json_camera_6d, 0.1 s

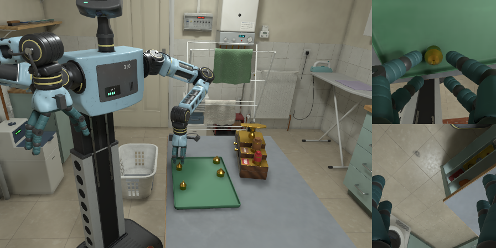R -324 34 665, -4 91 41, 60 -31 73, 112, tips 19 -66 131, 19 66 131, -19 66 131, -19 -66 131. L -31 161 1213, -3 91 41, -11 40 -91, 27, tips 19 21 131, 19 -22 131, -19 -21 131, -19 21 131. Base. Camera 707, 4 -91 -41
{"right": {"position": [-0.324, 0.034, 0.665], "rotation": [-0.796, -0.275, 0.540, 0.605, -0.308, 0.734], "gripper": 0.112, "thumb": [0.019, -0.066, 0.131], "index": [0.019, 0.066, 0.131], "middle": [-0.019, 0.066, 0.131], "ring": [-0.019, -0.066, 0.131]}, "left": {"position": [-0.031, 0.161, 1.213], "rotation": [0.994, 0.073, -0.084, -0.107, 0.403, -0.909], "gripper": 0.027, "thumb": [0.019, 0.021, 0.131], "index": [0.019, -0.022, 0.131], "middle": [-0.019, -0.021, 0.131], "ring": [-0.019, 0.021, 0.131]}, "base": [0.000, 0.000, 0.000]}

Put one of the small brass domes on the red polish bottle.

{"right": {"position": [-0.324, 0.034, 0.665], "rotation": [-0.796, -0.274, 0.540, 0.605, -0.307, 0.735], "gripper": 0.112, "thumb": [0.019, -0.066, 0.131], "index": [0.019, 0.066, 0.131], "middle": [-0.019, 0.066, 0.131], "ring": [-0.019, -0.066, 0.131]}, "left": {"position": [-0.030, 0.163, 1.214], "rotation": [0.994, 0.073, -0.084, -0.107, 0.404, -0.909], "gripper": 0.025, "thumb": [0.019, 0.019, 0.131], "index": [0.019, -0.020, 0.131], "middle": [-0.019, -0.019, 0.131], "ring": [-0.019, 0.019, 0.131]}, "base": [0.000, 0.000, 0.000]}
